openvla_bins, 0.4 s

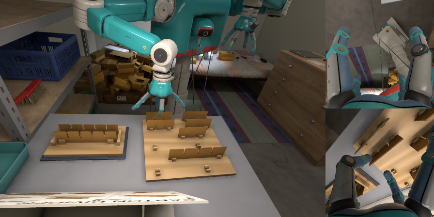R -15 3 629, -10 80 59, 18 59 -79, 36, tips 0 -29 123, 96 0 108, 0 20 124, -93 0 112. L 333 -271 746, -9 81 59, -74 34 -58, 126, tips 0 73 123, 73 0 123, 0 -73 123, -73 0 123. Base. Camera 486, 9 -81 -58

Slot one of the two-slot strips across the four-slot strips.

136 129 131 128 132 131 42 128 133 128 129 128 128 128 125 128 128 128 128 128 128 128 128 128 128 255 128 128 128 128 128 128 128 128 128 128 128 128 128 128 128
